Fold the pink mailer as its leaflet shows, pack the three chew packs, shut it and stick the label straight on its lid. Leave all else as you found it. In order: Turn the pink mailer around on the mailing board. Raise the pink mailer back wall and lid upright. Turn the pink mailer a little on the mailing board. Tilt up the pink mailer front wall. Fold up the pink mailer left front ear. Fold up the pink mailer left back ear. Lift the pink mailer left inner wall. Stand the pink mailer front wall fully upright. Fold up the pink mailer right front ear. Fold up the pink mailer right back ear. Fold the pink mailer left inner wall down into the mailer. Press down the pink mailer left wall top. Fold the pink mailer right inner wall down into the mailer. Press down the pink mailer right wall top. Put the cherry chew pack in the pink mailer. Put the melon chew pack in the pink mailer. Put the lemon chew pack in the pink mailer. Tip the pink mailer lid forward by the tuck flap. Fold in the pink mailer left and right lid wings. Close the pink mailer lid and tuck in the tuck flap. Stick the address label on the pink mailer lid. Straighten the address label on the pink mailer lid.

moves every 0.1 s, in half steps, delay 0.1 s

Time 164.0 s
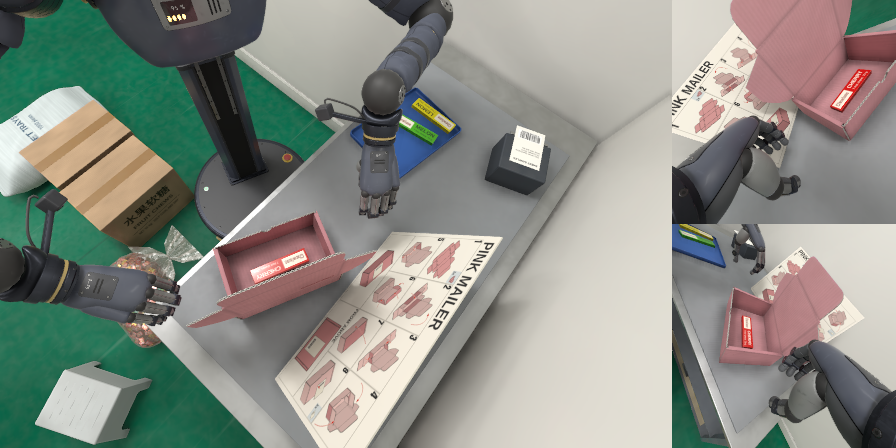C570 R430653267509600500599491488040t515519624i521574625m504574625r487575622l473577609e337620310 L526663326500600499497501600049t515485625i521421625m504420625r487421622l473419609e560626427

L554512588500524500500
L554512591500524500500
L554512591501526501500
L554512591501526501500
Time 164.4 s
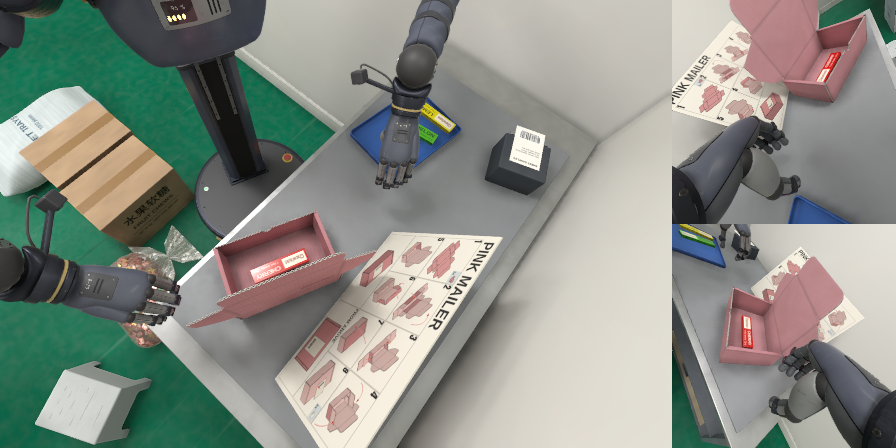C570 R430653267509600500599491488040t515519624i521574625m504574625r487575622l473577609e337620310 L537666346500600500516500599049t515485625i521421625m504420625r487421622l473419609e562605448

L554510588500526500500
L554510588500526500500
L555512590501524499500
L555510590500524500500
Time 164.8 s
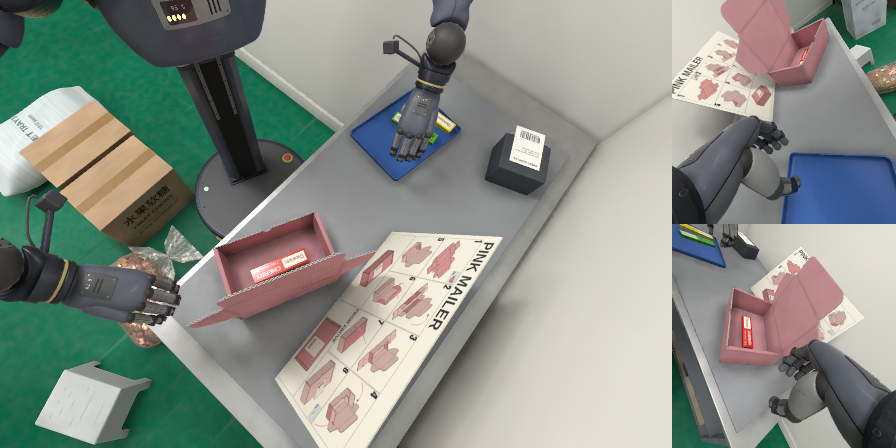C570 R430653267509600500599491488040t515519624i521574625m504574625r487575622l473577609e337620310 L549668365500600500534500594049t515485625i521421625m504420625r487421622l473419609e559581458

L554510588500526500500
L554510588500526500500
L549510582500526500500
L529506551
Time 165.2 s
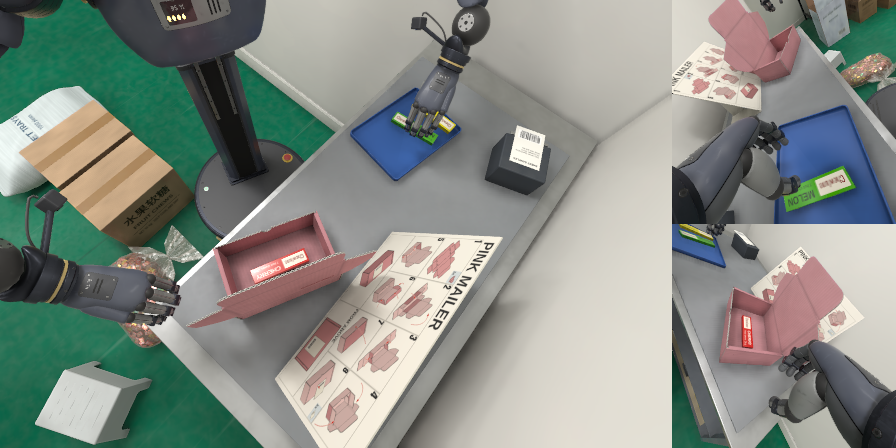C570 R430653267509600500599491488040t515519624i521574625m504574625r487575622l473577609e337620310 L561670384500600500550500586049t515485625i521421625m504420625r487421622l473419609e555574463

L510502518500506500500
hold
hold
L499548499501502501500
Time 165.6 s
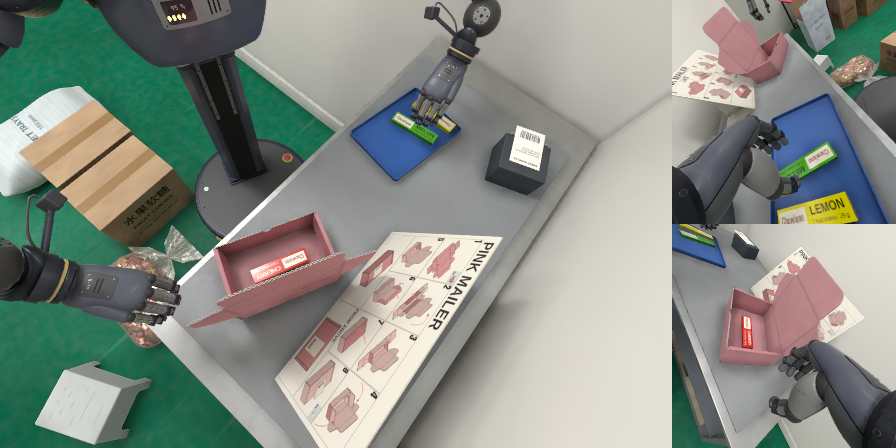C570 R430653267509600500599491488040t515519624i521574625m504574625r487575622l473577609e337620310 L564671389500600500554500584049t515485625i521421625m504420625r487421622l473419609e555574464

L500588500501504501500
L501580499
L501544499
L497526500
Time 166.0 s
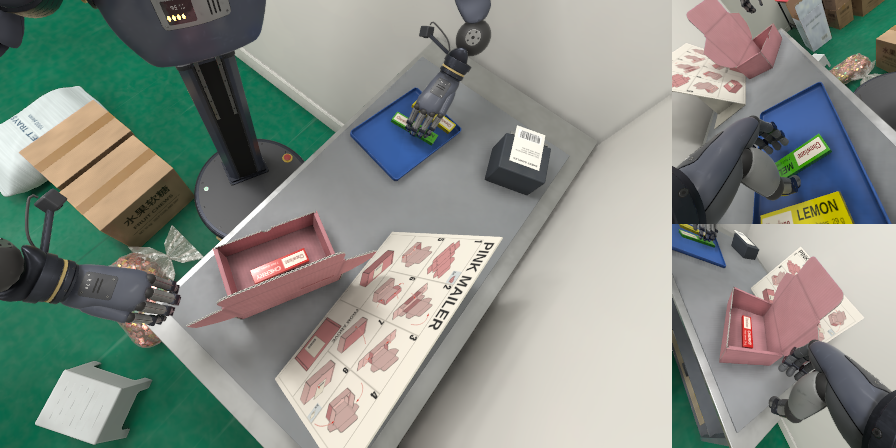C570 R431653267509600500599491488040t515519624i521574625m504574625r487575622l473577609e337620310 L564685388499600500556500583049t515485625i521421625m504420625r487421622l473419609e558584460

L497520500
L500514500
hold
L501504501
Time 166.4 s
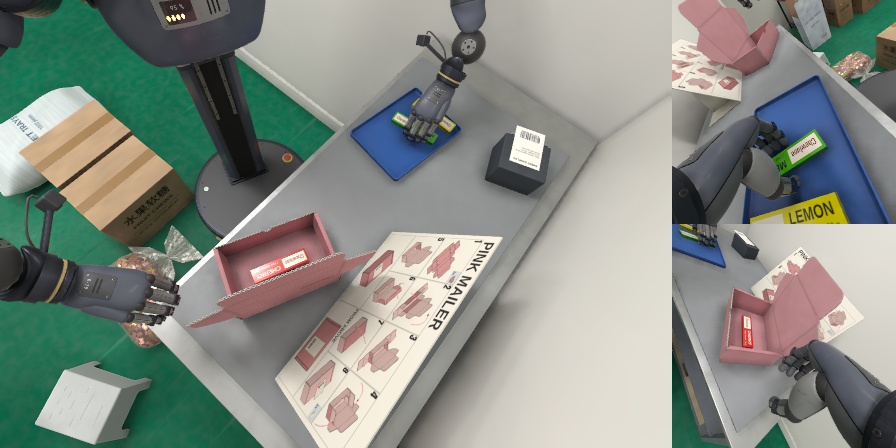C570 R430653267509600500599491488040t515519624i521574625m504574625r487575622l473577609e337620310 L563688388499600500556500583049t515485624i521421625m504421625r487421622l473419609e559586459

Lt500496500i500504500m500504500r500504500l500504500
Lt500495500i500505500m500505500r500505500l500505500
Lr500505500l500505500
Lt500495500i500505500m500505500r500505500l500505500
Lt500495500i500505500m500505500r500505500l500505500
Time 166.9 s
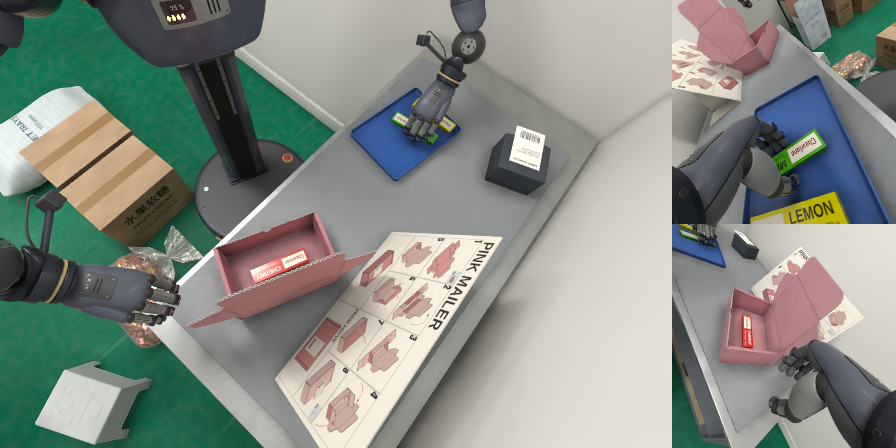C570 R430653267509600500599491488040t515519624i521574625m504574625r487575622l473577609e337620310 L563688388500600500556500583043t515483625i521424625m504425625r487425622l473424609e559586459

Li500505500m500505500r500505500l500505500
Lt500495500i500505500m500505500r500505500l500505500
Lt500494500i500505500m500505500r500505500l500505500
Lt500494500i500506500m500505500r500505500l500505500
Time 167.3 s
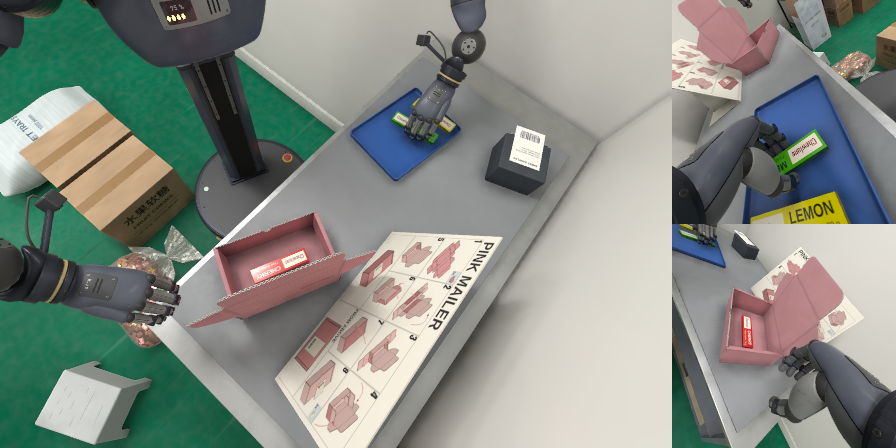C570 R430653267509600500599491488040t515519624i521574625m504574625r487575622l473577609e337620310 L563688388500600500556500583035t515480625i521429626m504431625r487432622l473430609e559586459

Lt500493500i500506500m500505500r500505500l500505500
Lt500498500i500506500m500500499r500505500l500505500
Lt500495499i500502500m500501500r500501500
Lt500490498i500503499m500502499r500502499
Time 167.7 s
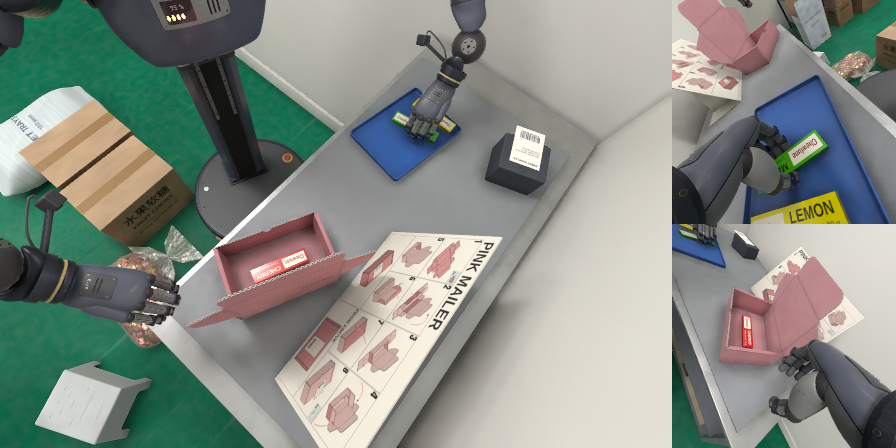C570 R430653267509600500599491488040t515519624i521574625m504574625r487575622l473577609e337620310 L563688388500600500556500583031t515480625i521434626m504434625r487436622l473436609e559586459

Lt500484496i500505498m500503499r500502499
Lt501483496i500507498m500504499
hold
Lt500485497
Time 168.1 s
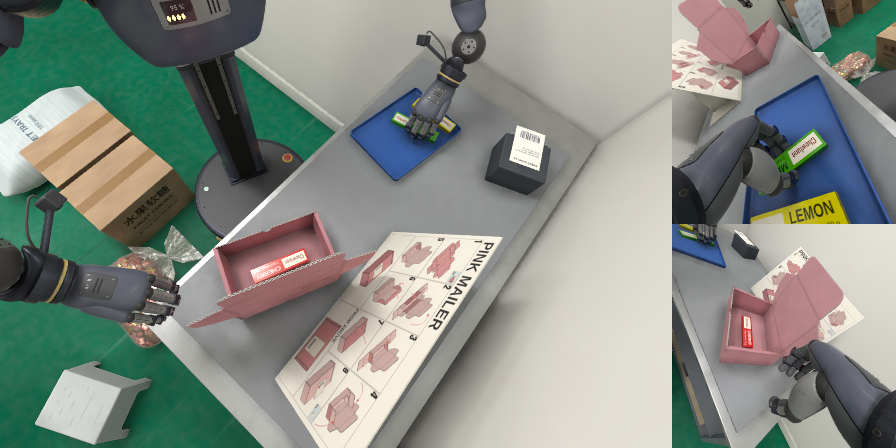C570 R430653267509600500599491488040t515519624i521574625m504574625r487575622l473577609e337620310 L563688388500600500556500583028t516477625i521433626m504435625r487436622l473437609e559586459

hold
hold
L489466488500498500500
L476430473500494500500
L458432449500484500500
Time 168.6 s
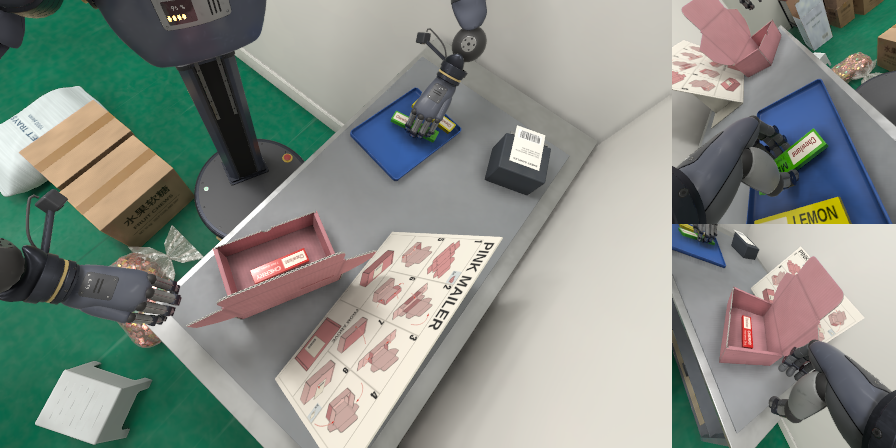C570 R431653267509600500599491488040t515519624i521574625m504574625r487575622l473577609e337620310 L561681386500600500554500584028t516477625i521433626m504434625r487436622l473437609e558582461

L439458434501474499500
L439476431500470500500
L449482439499472501500
L452486446499474501500
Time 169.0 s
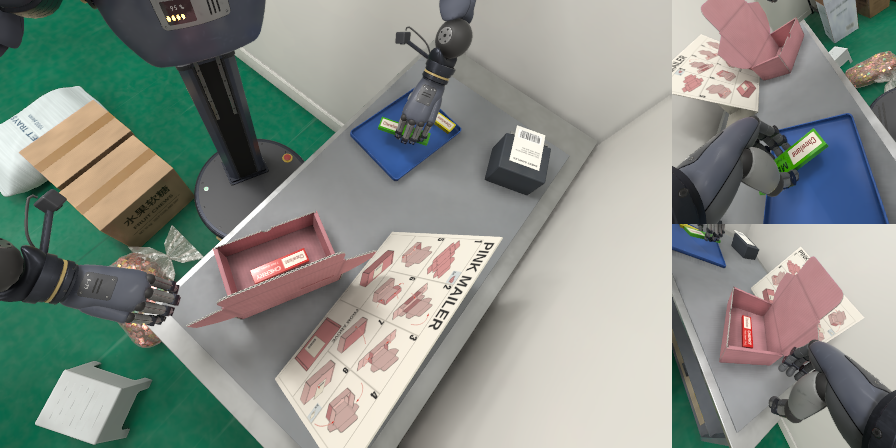C570 R430653267509600500599491488040t515519624i521574625m504574625r487575622l473577609e337620310 L549674372500600501537499593028t516477625i521433626m504434625r487436622l473437609e559581459

L451486447500474500500
L451486445500472500500
L452486443500472500500
L445484434500468500500t498485497i499508498r501503499
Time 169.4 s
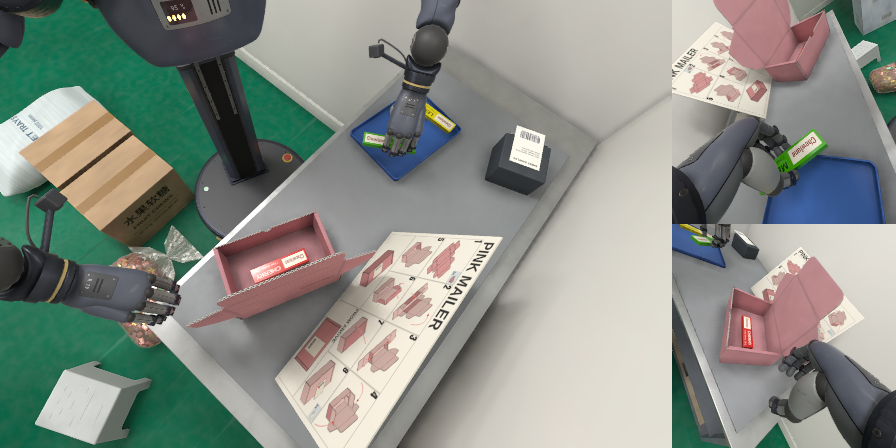C570 R430653267509600500599491488040t515519624i521574625m504574625r487575622l473577609e337620310 L539671360500600501519499598028t516477625i521433626m504434625r487436622l473437609e561592455

L435480424500462500500
L433478418499458499500
L431478416499458499500
L429480416499460499500
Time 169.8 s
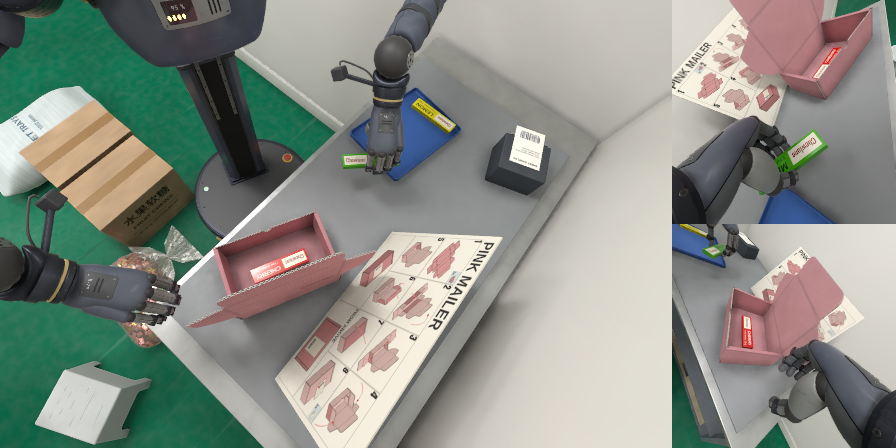C570 R430653267509600499599491488040t515519624i521574625m504574625r487575622l473577609e337620310 L525667344500600500490500600028t515477625i521434626m504434625r488436622l473437609e561620439

L429482416500460500500
L429486416500462500500
L427490418501468499500
L426496416501480499500
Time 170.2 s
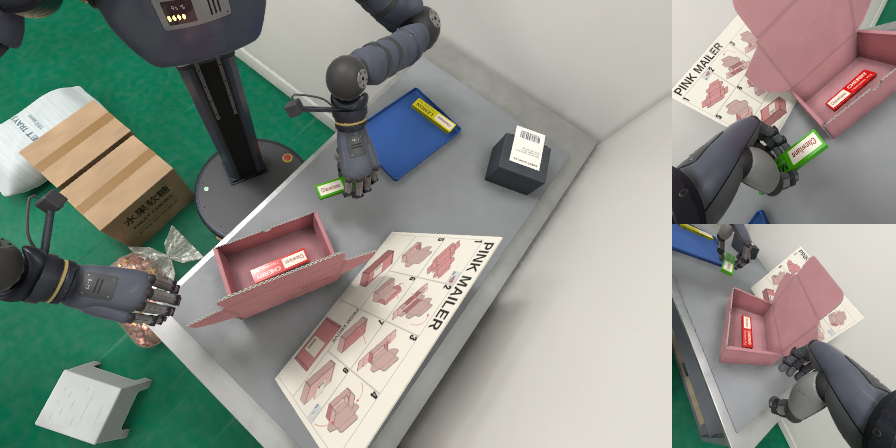C570 R430653267509600500599491488040t515519624i521574625m504574625r487575622l473577609e337620310 L510664326500600500464500593028t515477625i521434626m504434625r488436622l473437609e549642409

L427498415500492500500
L427500415
L429500413e439502404
L429500413e439494410
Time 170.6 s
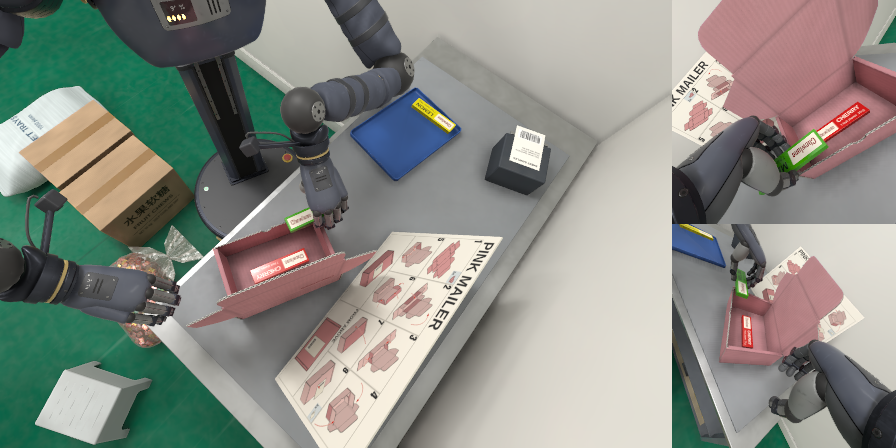C570 R430653267509600499599491488040t515519624i521574625m504574625r487575622l473577609e337620310 L494664307500600500460499592028t515477625i521434626m504434625r488436622l473437609e535646385

L430502415e436490418
L435520424e437496435
L445542434t500485497m501505498e445502456
L464572460e461516489
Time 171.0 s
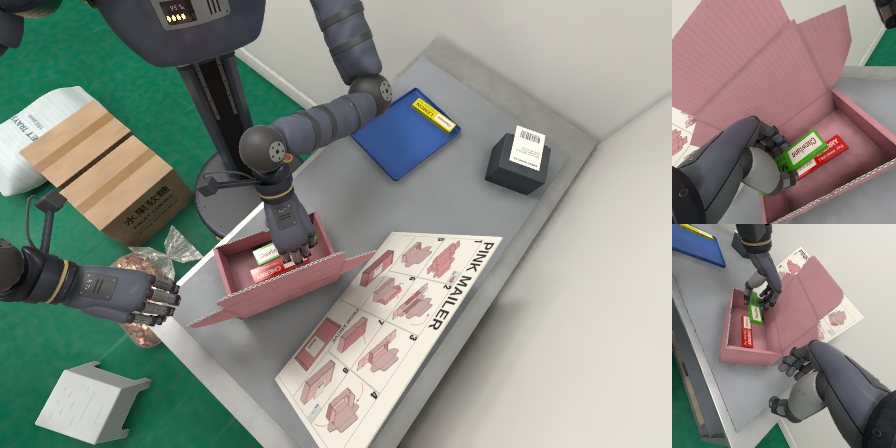C570 R430653267509600500599491488040t515519624i521574625m504574625r487575622l473577609e337620310 L480668290500600501460499592028t515477625i521434626m504435625r488436622l473437609e522645371

L487592485e479526516
L500580500
L503546503
L501522501
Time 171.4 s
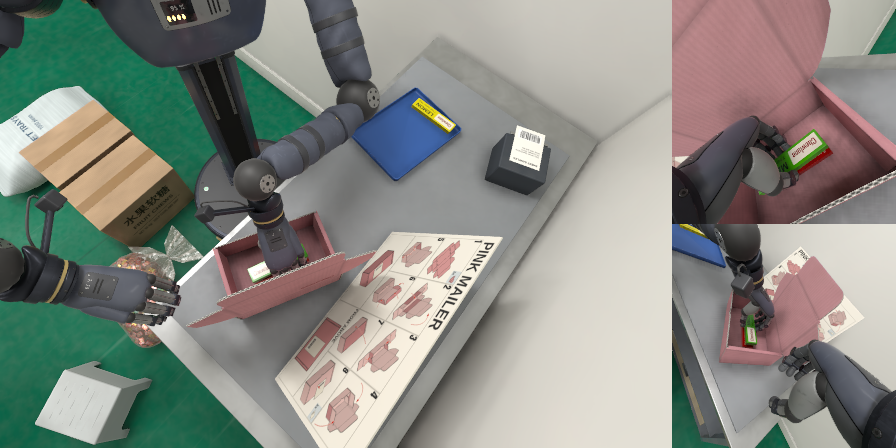C570 R430653267509600500599491488040t515519624i521574625m504574625r487575622l473577609e337620310 L478683288500600500460500592028t515477625i521434626m504435625r488436622l473437609e519649373

L501518501t499488498i500506499m500503499r500502499
Lt500495499i500502499m500501499r500501500
Lt500501500i500499500m500499500r500499500l500499500
Lt500502500i500498500m500498500r500498500l500498500
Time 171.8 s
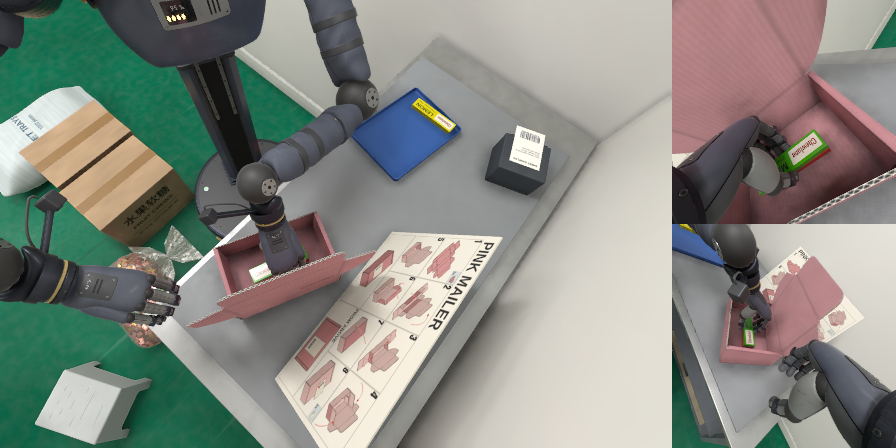C570 R430653267509600500599491488040t515519624i521574625m504574625r487575622l473577609e337620310 L479685288500600500460500592030t516479625i521433625m504434625r487436622l473437609e519650374

L500500500t500503500i500497500m500497500r500496500l500496500
Lt500504500i500496500m500496500r500495500l500495500
Li500494500m500494500r500491500l500489500
L500500500t500501499m500495500l500490500
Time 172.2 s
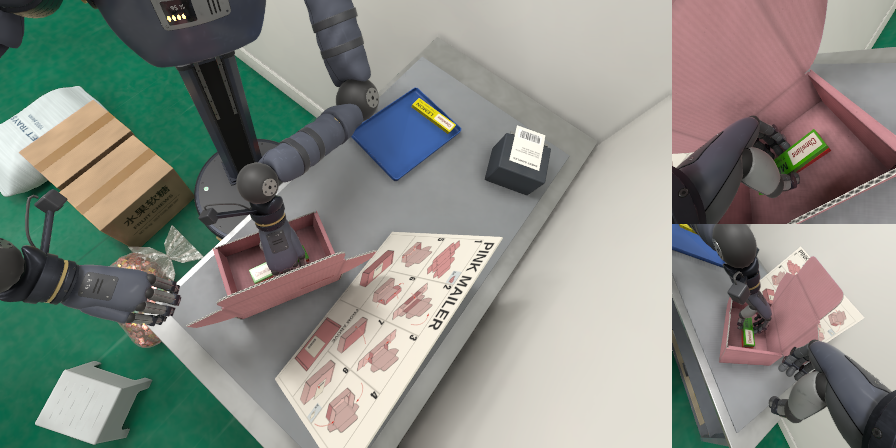C570 R430653267509600500599491488040t515519624i521574625m504574625r487575622l473577609e337620310 L479685288500600500460500592038t516482625i521428626m504429625r487430622l473431609e519650374

Lt500499499
Lr500499500
Lt499499500
Lt499499500
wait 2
L500456503t500504500i500496500m500495500r500495500l499495500
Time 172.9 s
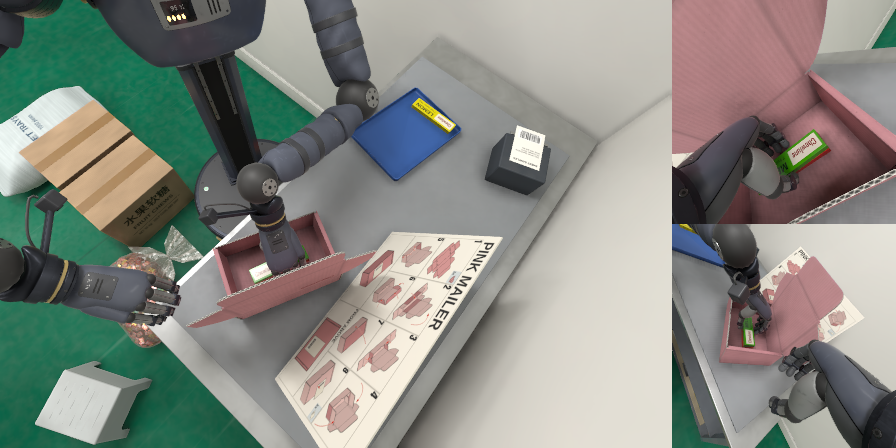C570 R430653267509600500599491488040t515519624i521574625m504574625r487575622l473577609e337620310 L479685288500600500460500592040t515481624i521426626m504426625r487425622l473424609e519650374

L500412506
L509394510t500504500i500496500l500496500e518468476
L524406518e529468485
L555434532e546480513
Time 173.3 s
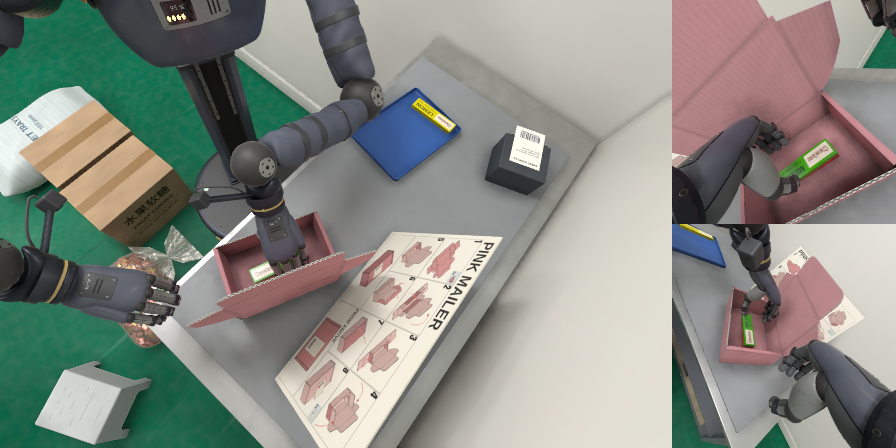C570 R430653267509600500599491488040t515519624i521574625m504574625r487575622l473577609e337620310 L481666290500600500460500592049t515485624i521421626m504421625r487421622l473419609e522644370

L578466543e561492542
L592488552500502500500e570496564
L595496553500506500500
L595500553501516499500
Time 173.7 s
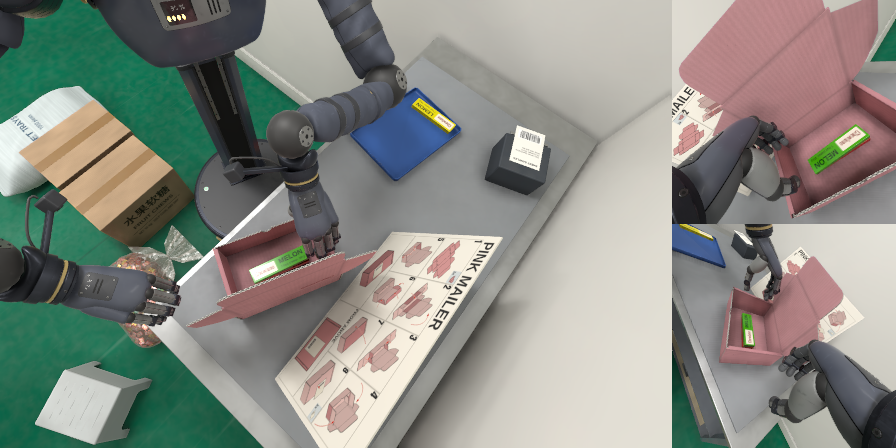C570 R430653267509600500599491488040t515519624i521574625m504574625r487575622l473577609e337620310 L496661299500600499461501592049t515485624i521421626m504421625r487421622l473419609e533643378

L592502552501524499500
L587502559500526500500
L581504567501526501500
L572506578501526501500
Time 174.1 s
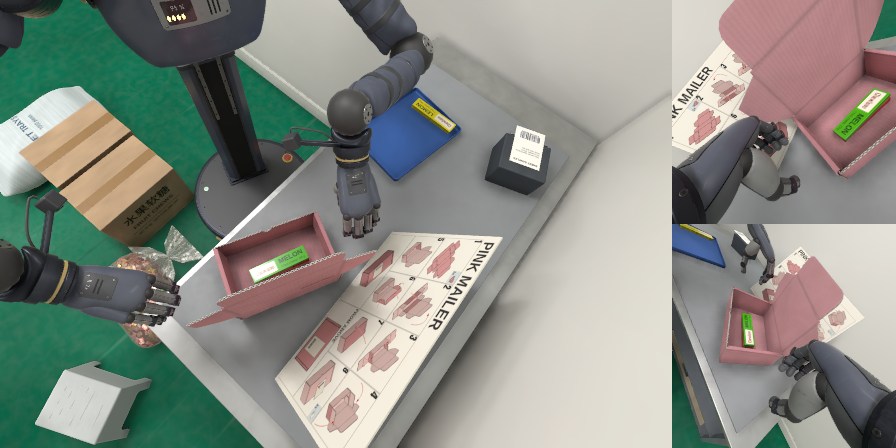C570 R430653267509600500599491488040t515519624i521574625m504574625r487575622l473577609e337620310 L517662313500600500480500598049t515485624i521421626m504421625r487421622l473419609e551638404

L566508583500528500500
L561510587500528500500e543436625
L560510589500526500500e536420623
L560510589500526500500
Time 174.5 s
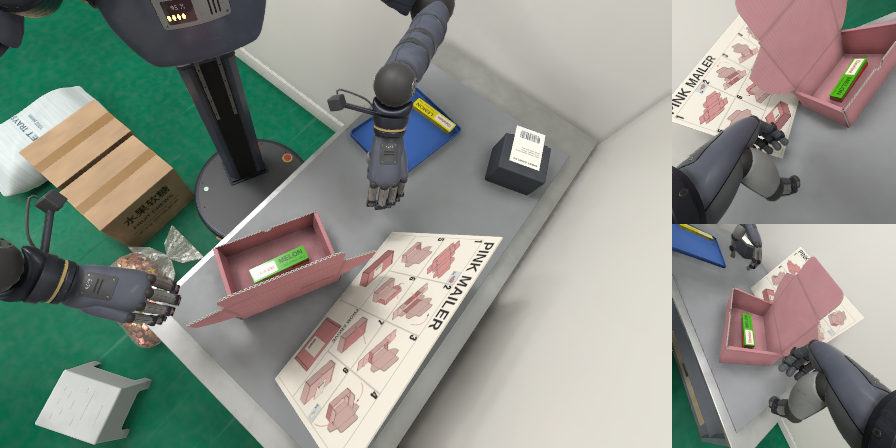C570 R430653267509600500599491488040t515519624i521574625m504574625r487575622l473577609e337620310 L529663329500600500498500600049t515485624i521421626m504421625r487421622l473419609e558630424

L561510587501528501500
L561510587501528501500
L560510586500526500500
L558510587500526500500
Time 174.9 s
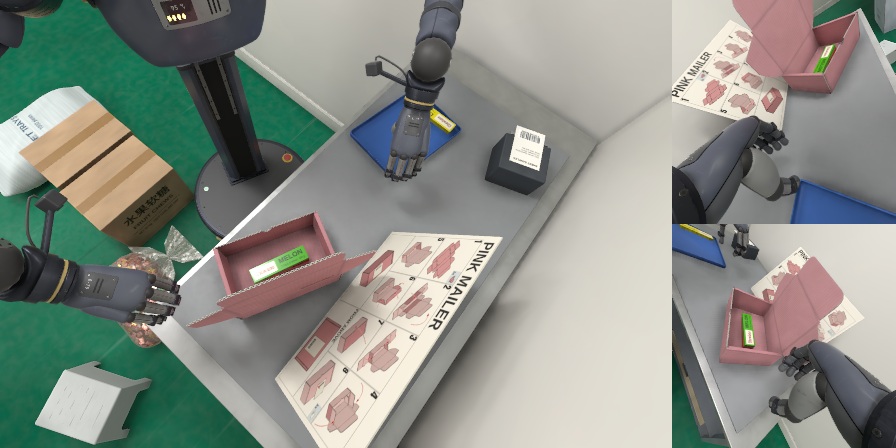C570 R430653267509600500599491488040t515519624i521574625m504574625r487575622l473577609e337620310 L544666350500600500520500598049t515485624i521421626m504421625r487421622l473419609e562602451

L558510587501528501500
L561508587500528500500
L561508587500526500500
L561508587500526500500
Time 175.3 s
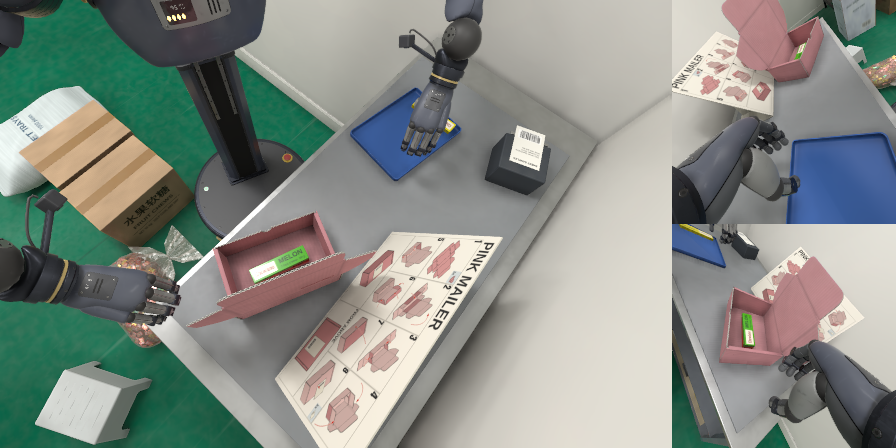C570 R430653267509600500599491488040t515519624i521574625m504574625r487575622l473577609e337620310 L557668369500600500539500592049t515485624i521421626m504421625r487421622l473419609e559580458

L558508587499528501500
L558510587499530501500
L558510587500530500500
L558510587501528499500
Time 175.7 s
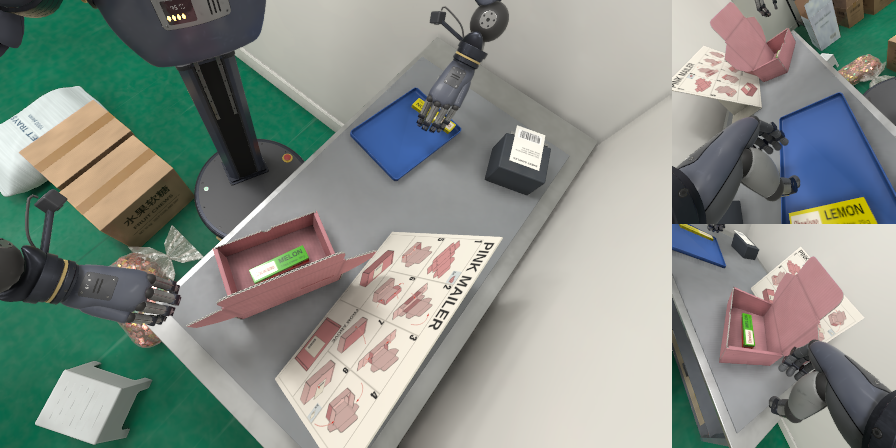C570 R430653267509600500599491488040t515519624i521574625m504574625r487575622l473577609e337620310 L568670386500600499555501584049t515485624i521421626m504421625r487421622l473419609e556576461

L555508580501526499500
L534506550501516501500
L510502518501506501500
hold
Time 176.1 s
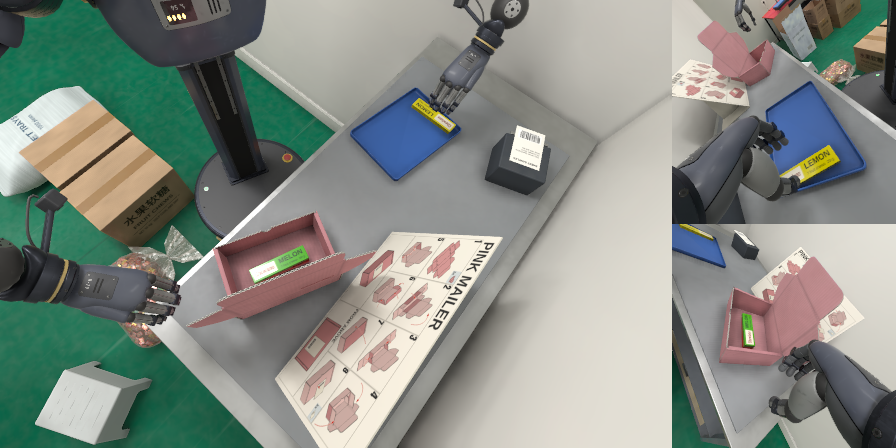C570 R430653267509600500599491488040t515519624i521574625m504574625r487575622l473577609e337620310 L577671399499600500566501575049t515485624i521421626m504421625r487421622l473419609e556576463

L499500499
L499508499
L496546496500502500500
L494582490
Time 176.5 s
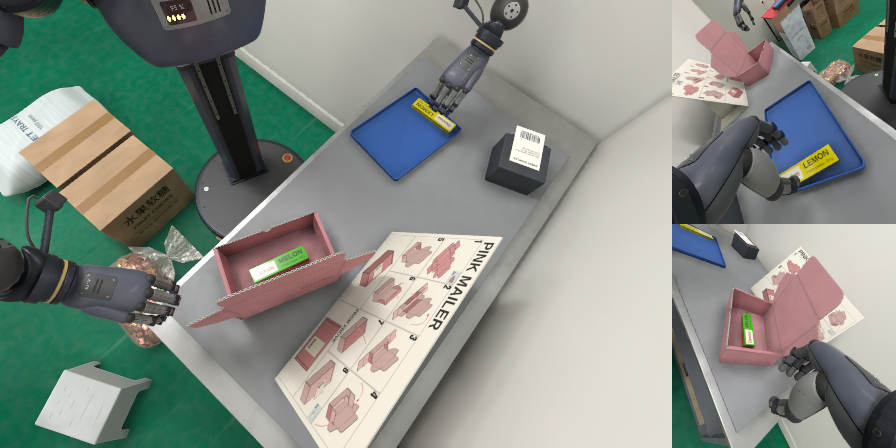C570 R430653267509600500599491488040t515519624i521574625m504574625r487575622l473577609e337620310 L577672399500600500566500575049t515485624i521421626m504421625r487421622l473419609e556576462

L495578491500502500500
L498550494
L495522494
L488506492
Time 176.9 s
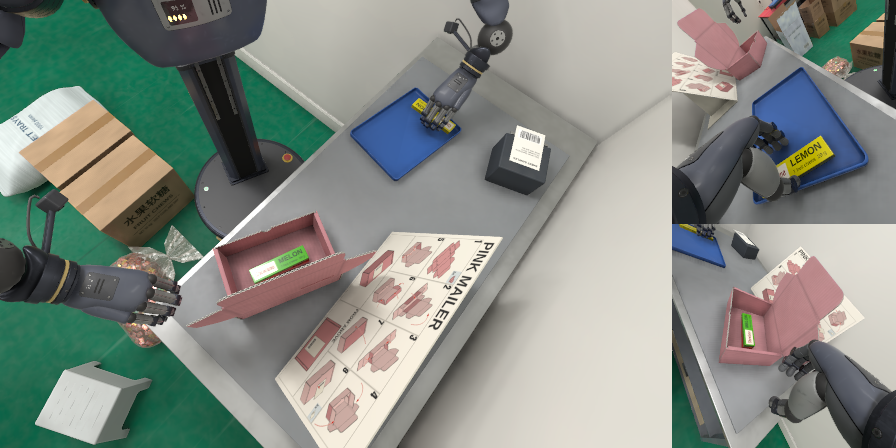C570 R430653267509600500599491488040t515519624i521574625m504574625r487575622l473577609e337620310 L576687397499600500567500574049t515485624i521421626m504421625r487421622l473419609e559586458

L488500489
L489498488
L495498494
L501496501
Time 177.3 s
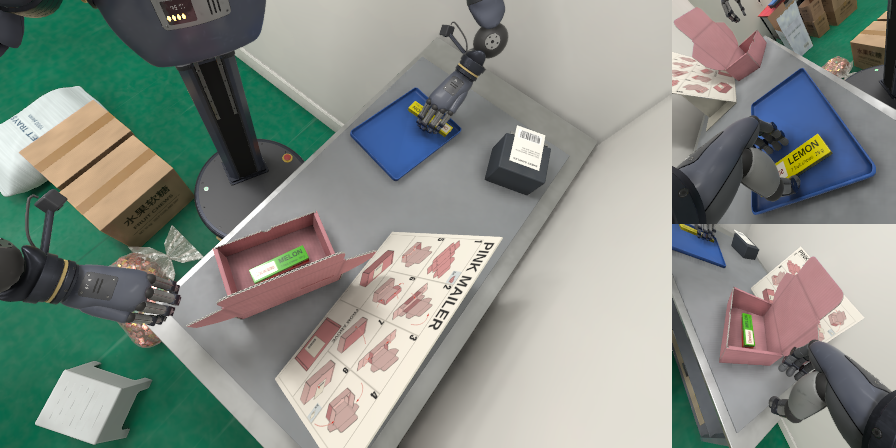C570 R430653267509600500599491488040t515519624i521574625m504574625r487575622l473577609e337620310 L574687395500600500568500574049t515485624i521421626m504421625r487421622l473419609e559586458

L505496506
L505498506
L504508504
L501516501t500495500i500505500m500504500r500504500l500504500
